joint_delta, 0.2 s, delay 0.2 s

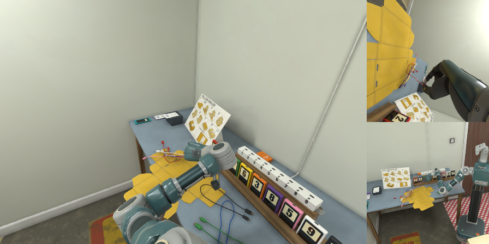R joints 39 34 115 113 11 -109 -141, 74 -692 1011, -3 -80 -60, 100 -4 0, 3, tips 15 34 123, 16 60 124, 7 45 62, -10 43 56, -22 42 51. Torso joints 750. Base. Head -84 28. Camera 61 -97 1499, 9 -88 -47, -99 -11 0

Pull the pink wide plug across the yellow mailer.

R500500500500500500500497t503520492i504479491m500500501r500500500l500500500 B500500500 E501500
